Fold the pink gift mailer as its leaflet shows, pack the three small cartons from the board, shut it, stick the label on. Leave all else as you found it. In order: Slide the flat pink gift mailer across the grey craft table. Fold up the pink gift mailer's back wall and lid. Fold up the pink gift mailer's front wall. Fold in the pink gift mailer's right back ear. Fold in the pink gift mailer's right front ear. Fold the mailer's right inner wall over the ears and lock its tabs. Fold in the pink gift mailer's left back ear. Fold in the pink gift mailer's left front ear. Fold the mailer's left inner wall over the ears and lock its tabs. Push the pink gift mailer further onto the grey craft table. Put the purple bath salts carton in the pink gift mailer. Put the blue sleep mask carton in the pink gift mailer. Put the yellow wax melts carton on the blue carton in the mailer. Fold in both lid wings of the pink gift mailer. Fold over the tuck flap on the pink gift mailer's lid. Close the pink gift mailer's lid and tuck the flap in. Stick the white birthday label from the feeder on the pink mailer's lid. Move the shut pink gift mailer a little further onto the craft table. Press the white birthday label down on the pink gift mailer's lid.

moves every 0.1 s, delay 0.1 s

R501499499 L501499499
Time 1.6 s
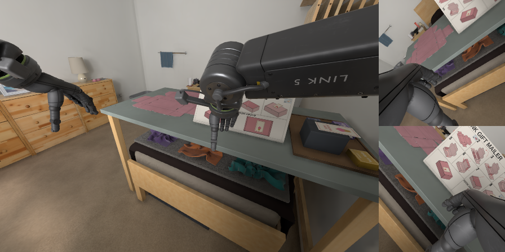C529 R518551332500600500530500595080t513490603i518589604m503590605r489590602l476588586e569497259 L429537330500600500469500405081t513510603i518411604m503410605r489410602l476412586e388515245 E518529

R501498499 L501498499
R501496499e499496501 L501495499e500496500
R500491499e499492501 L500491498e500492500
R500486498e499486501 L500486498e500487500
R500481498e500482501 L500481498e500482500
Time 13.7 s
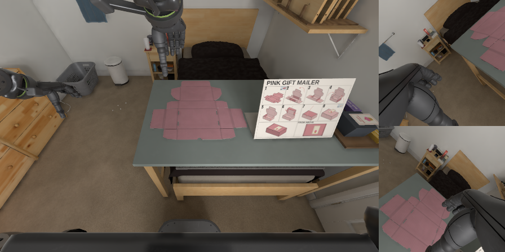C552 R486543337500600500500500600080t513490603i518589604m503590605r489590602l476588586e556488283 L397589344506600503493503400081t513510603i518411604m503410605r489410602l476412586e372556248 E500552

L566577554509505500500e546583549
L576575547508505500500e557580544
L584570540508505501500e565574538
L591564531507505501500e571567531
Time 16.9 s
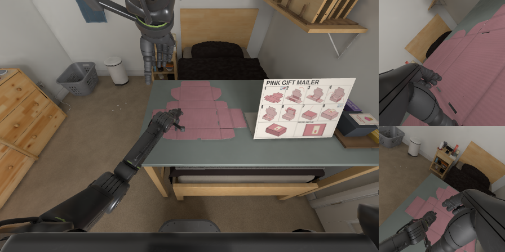C552 R474548331477596484500516599080t513490603i518589604m503590605r489590602l476588586e556492288 L486645373507597523473524407081t513510603i518411604m503410605r489410602l476412586e438615277 E500552

R434495461452514554500
R436477465442520558500
R444459476431525561500
R459442497419529562500e515578538
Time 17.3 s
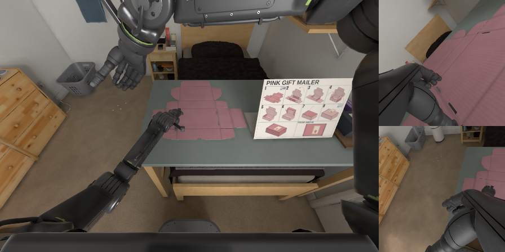C552 R451545318426548452491563577080t513490603i518589604m503590605r489590602l476588586e558505299 L486645373507597523473524407081t513510603i518411604m503410605r489410602l476412586e438615276 E500552

R480434524408532562500e517589534
R506437557398533561500
R534454589391533561500
R560484614386531561500
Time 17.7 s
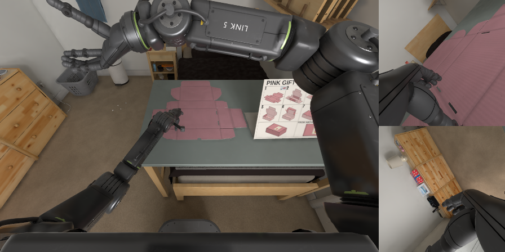C552 R443521327414450488449586501080t513490603i518589604m503590605r489590602l476588586e563530310 L486645373507597523473524407081t513510603i518411604m503410605r489410602l476412586e438615276 E500552

R583523627384530561500
R599567628385529562500e519604483
R608606614390529562500e516599473
R610635590398530560500e512594464
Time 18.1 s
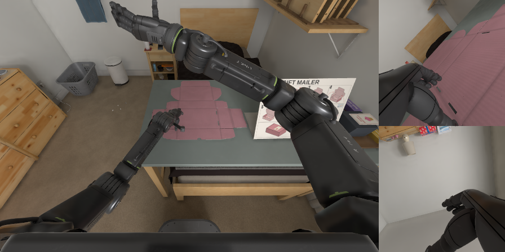C552 R470528370467460585407499463080t513490603i518589604m503590605r489590602l476588586e569562310 L486645373507597523473524407081t513510603i518411604m503410605r489410602l476412586e438615276 E500552

R605652562409532556500e508587458
R596659535421534549500e503578454
R586657511432534541500e498569452
R577648492441533533500e495559451
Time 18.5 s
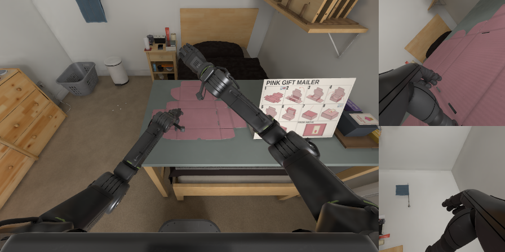C552 R507585392499555583433438541080t513490603i518589604m503590605r489590602l476588586e573595294 L486645373507597523473524407081t513510603i518411604m503410605r489410602l476412586e438615276 E500552

R567636477449531527500e493550452
R557621468456528521500e492541456
R548604463463525517500e492533461
R538585463470520513500e493525467
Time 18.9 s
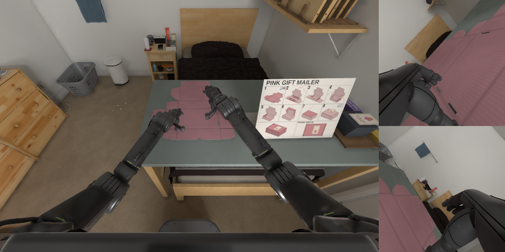C552 R526623385500587548465455582080t513490603i518589604m503590605r489590602l476588586e572608283 L486645373507597523473524407081t513510603i518411604m503410605r489410602l476412586e438615276 E500552

R528564468477516509500e494518475 L500499499
R519542477485511505500e496511484
R510522486492506502500e497505492
hold
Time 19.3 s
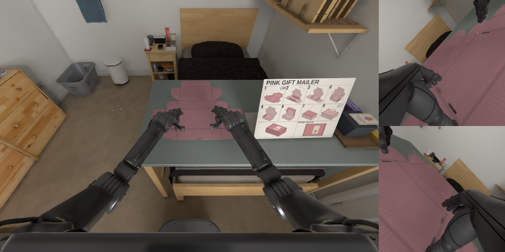C552 R535644375496597526484474595080t513490603i518589604m503590605r489590602l476588586e571615273 L486645373507597523473524407081t513510603i518411604m503410605r489410602l476412586e438615277 E500552

hold
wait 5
R499498498
hold
hold
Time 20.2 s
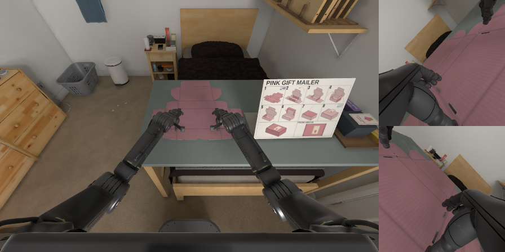C552 R535645374497597524485476596080t513490603i518589604m503590605r489590602l476588586e571615272 L486645373507597523473524407081t513510603i518411604m503410605r489410602l476412586e438615276 E500552

R500499499
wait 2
Lt502499500i500499500
Lt523485502i501495498m500495499r500499500
Lt545460494i502481490m500484497r499491497l498498498
Lt548436478i504473482m500475492r497479490l496494496
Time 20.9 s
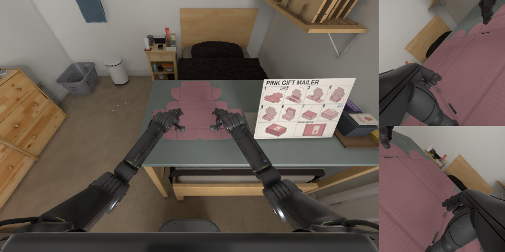C552 R535645373497597524485476596080t513490603i518589604m503590605r489590602l476588586e571615272 L486645373507597523473524407081t518508604i518410604m503410605r489410602l476412586e438615276 E500552

Lt523424462i504476482m500469484r497476485l492489490
Lt493436464m500480487r497482488l492487489
Lr498491492
Lt484483490m500494494r499493493
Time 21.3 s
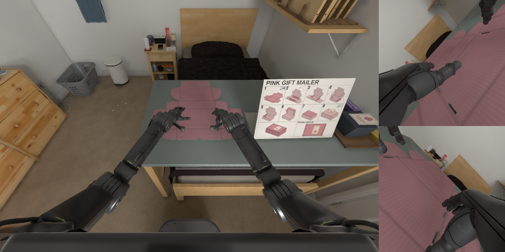C552 R535645373497597524485476596080t513490603i518589604m503590605r489590602l476588586e571615272 L486645373507597523473524407038t563430572i522383585m503378592r486386589l470403579e438615276 E500552

Li500499499l499498497
Rt502501500i500501500 Lt496498499l499498498
Rt523515502i501505498m500505499r500502500
Rt545540494i502519490m500516496r499509497l499502498 Li500500499r500499499
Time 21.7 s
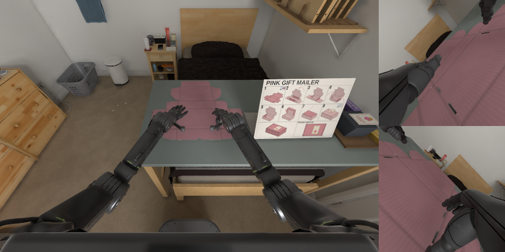C552 R535645373497597524485476596080t513490603i518589604m503590605r489590602l476588586e571615272 L486645373507597523473524407024t548413563i522381584m503372586r485379583l467399575e438615276 E500552

Rt548564478i504527482m500525492r498520490l496505497 Ll499498498
Rt523577462i504524482m500531484r497523486l493511491 Ll499497497
Rt493564464m500521487r497521484l491514487 Li500497497l500498498
Ll500499498
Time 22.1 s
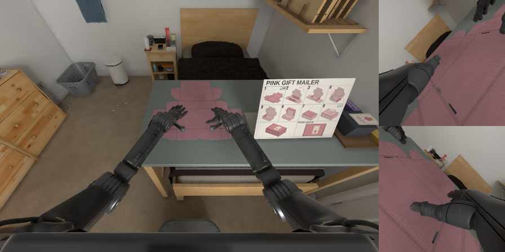C552 R535645373497597524485476596053t567548586i521614589m503615598r488608594l473592583e571615272 L486645373507597523473524407023t547413563i522383586m503372586r485378582l466397572e438615276 E500552

Rt484516492m500506494r499507493
Rt491506498i500501499 Li500500499l500500499
R500506499r499502498l499502497 L500506499i500500499l500501501
R500521499t498501499 L500521498e496499502
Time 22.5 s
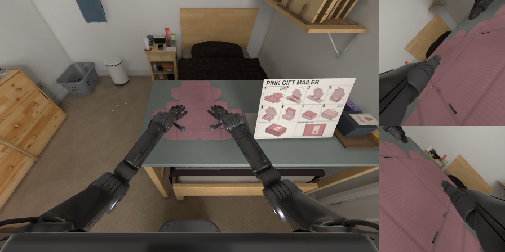C552 R535645373497597524485476596024t548587563i522619584m503628586r486621582l467601574e571615272 L486645373507597523473524407024t547413563i522381584m503372586r485378582l466396570e438615276 E500552

R500537498i500500499 L500537498i500501500e498500501
R500546498 L499546498i500497496
R500547499500500501500 L499547498
R500540499i500503497 L500540498
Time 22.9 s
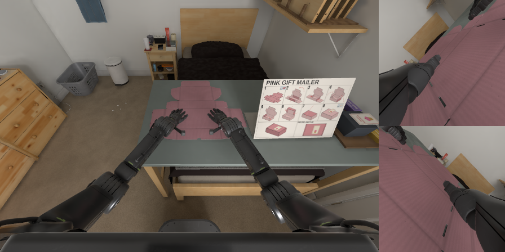C552 R535654373497597524485476596023t547587562i522618585m503629586r485622582l467601575e569616271 L486655373507597523473524407023t547413563i522383586m503372586r485378582l467397572e438615276 E500552

R500530498 L500530498
R500518498 L501517499
R500508493500499500500i500499500 L498508494501501500500
R498505481499497499500i501500500 L494505482500502501500i501499499m501501502
